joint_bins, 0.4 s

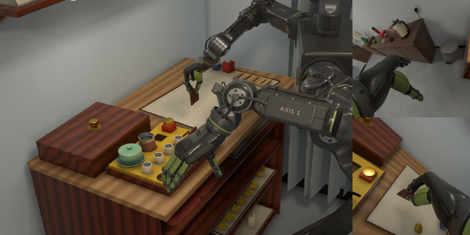R joints 92 62 -104 125 45 -80 94, 458 -273 939, 1 -1 -100, 91 -41 2, 1, tips 15 39 124, 24 54 125, 6 55 125, -10 43 56, -22 41 51. L joints 61 113 -47 122 84 -68 41, 341 489 1097, 0 0 -100, -92 -38 0, 96, tips 15 12 123, 21 -106 124, 4 -106 125, -13 -107 122, -28 -104 102. Torso joints 424. Base. Camera 185 1368 1750, 18 -86 -49, -98 -18 -6

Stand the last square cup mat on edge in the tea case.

124 65 134 111 136 101 160 0 128 128 128 128 128 128 128 128 128 128 128 128 128 128 128 128 128 128 128 128 128 128 255 128 128 128 128 128 128 128 128 128 128 128 128 128 128 128 128 128 128 128
